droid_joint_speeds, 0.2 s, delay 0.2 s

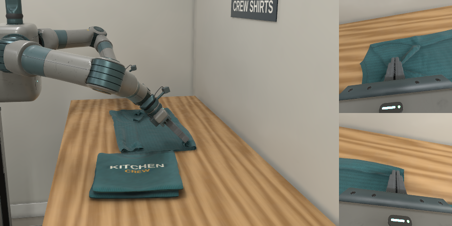R joints 86 45 -111 114 -150 63 -89, 704 -234 39, 69 0 -72, 0 -100 0, 1. L joints 93 50 -119 130 -151 70 -80, 614 246 56, 66 0 -75, 0 -100 0, 2. Torso joints 688. Base. Camera 369 -1788 564, 17 95 -26, 99 -17 0

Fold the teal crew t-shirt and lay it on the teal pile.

[-0.03, 0.02, 0.01, 0.01, -0.05, -0.01, 0.02, 1.00, -0.03, 0.01, 0.02, 0.02, -0.03, 0.03, 0.00, 1.00, -0.001, 0.000, 0.000, 0.00]
